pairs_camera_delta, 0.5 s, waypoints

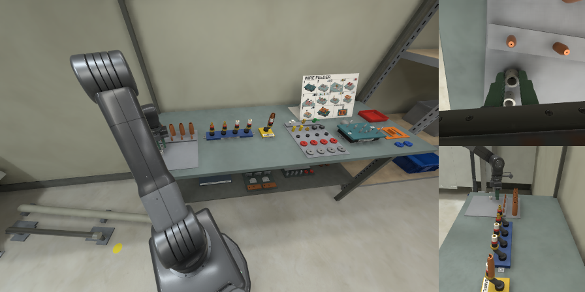R -335 0 852, 0 71 70, 94 -24 25, 20. Base. Camera 620, 0 -71 -70

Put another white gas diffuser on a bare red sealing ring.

position x=+5 y=-25 z=-25 rotation rx=+0.1 ry=+0.0 rz=+0.0 grip=-20 | base forward=+0 left=-1 turn_left=+0.0
